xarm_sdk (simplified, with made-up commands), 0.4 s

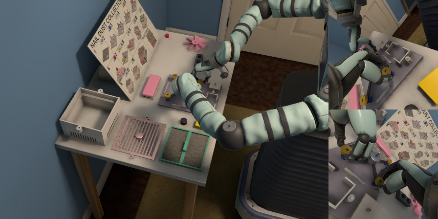R 510 -55 48, 0 0 -100, 100 0 0, 20, tips 11 22 104, 21 55 105, 5 54 105. L 509 55 46, 1 1 -100, 14 99 1, 20, tips 13 -22 104, 21 -53 106, 6 -55 106. Base. Camera 368 988 1166, 17 -60 -78, -96 -28 1
right.set_servo_cartesian([509.6, -55.1, 47.6, -179.8, 0.1, 89.7])
right.set_gripper_position(210)
right.move_thumb(11.0, 22.1, 104.3)
right.move_index(20.9, 55.0, 105.4)
right.move_middle(5.3, 54.3, 104.7)
left.set_servo_cartesian([508.7, 55.5, 46.1, 179.3, 0.2, 171.8])
left.set_gripper_position(208)
left.move_thumb(13.4, -22.0, 104.4)
left.move_index(21.3, -53.3, 106.0)
left.move_middle(5.9, -55.4, 105.7)
base.move(0.0, 0.0, 0.0)

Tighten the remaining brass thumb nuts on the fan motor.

right.set_servo_cartesian([509.0, -54.8, 46.6, -179.6, 0.2, 135.8])
right.set_gripper_position(296)
right.move_thumb(11.1, 18.8, 104.2)
right.move_index(20.9, 60.0, 105.4)
right.move_middle(5.3, 59.2, 104.6)
left.set_servo_cartesian([508.2, 55.0, 46.1, 179.2, 0.4, 217.6])
left.set_gripper_position(314)
left.move_thumb(13.4, -19.1, 104.4)
left.move_index(20.5, -62.4, 105.2)
left.move_middle(5.7, -60.4, 104.8)
base.move(0.1, 0.0, 0.0)
